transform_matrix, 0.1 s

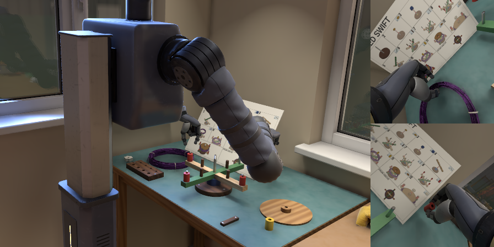R 613 -32 125, 34 13 -93, 87 33 36, 8, tips 15 30 124, 16 61 125, 7 45 63, -10 42 56, -22 42 51. L 505 279 94, 0 2 -100, -97 22 0, 19, tips 15 -23 124, 16 -71 126, 6 -44 74, -10 -40 66, -21 -39 59. Base. Camera -588 -953 658, 63 73 -28, 76 -64 4
right matrix: -0.349 0.873 0.341 0.613 0.937 0.325 0.127 -0.032 0.000 0.364 -0.931 0.125; gripper: 0.008; thumb: 0.015 0.030 0.124; index: 0.016 0.061 0.125; middle: 0.007 0.045 0.063; ring: -0.010 0.042 0.056; little: -0.022 0.042 0.051
left matrix: -0.224 -0.975 0.003 0.505 -0.974 0.224 0.020 0.279 -0.020 0.001 -1.000 0.094; gripper: 0.019; thumb: 0.015 -0.023 0.124; index: 0.016 -0.071 0.126; middle: 0.006 -0.044 0.074; ring: -0.010 -0.040 0.066; little: -0.021 -0.039 0.059
base: 0.000 0.000 0.000

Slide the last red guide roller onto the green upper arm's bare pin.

right matrix: -0.406 0.854 0.326 0.577 0.914 0.376 0.153 -0.009 0.008 0.360 -0.933 0.149; gripper: 0.000; thumb: 0.016 0.041 0.120; index: 0.017 0.052 0.122; middle: 0.007 0.045 0.062; ring: -0.010 0.043 0.056; little: -0.021 0.042 0.051
left matrix: -0.232 -0.973 -0.001 0.519 -0.973 0.232 0.001 0.297 0.000 0.001 -1.000 0.074; index: 0.015 -0.071 0.126
